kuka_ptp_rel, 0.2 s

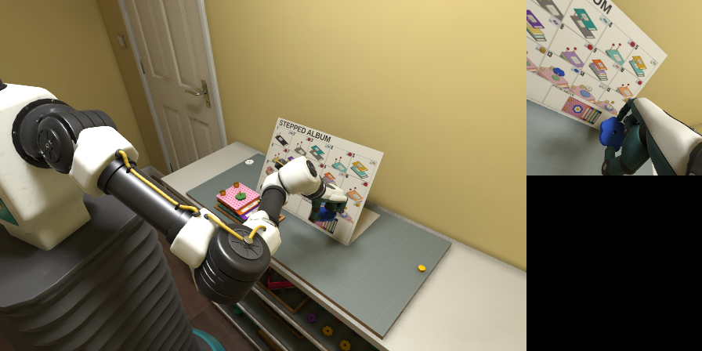R joints -18 62 108 26 -57 58, 398 -511 943, 0 -1 -100, 87 -50 1, 31, tips 15 15 109, 16 77 108, 6 45 62, -10 43 56, -22 42 50. Torso joints 440. Base. Camera -280 -699 1558, 73 41 -56, 44 -89 -8

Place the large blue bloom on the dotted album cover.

PTP_REL {A1 -2.66, A2 -1.60, A3 8.51, A4 -3.80, A5 -4.13, A6 1.67}
GRIP(16.1)
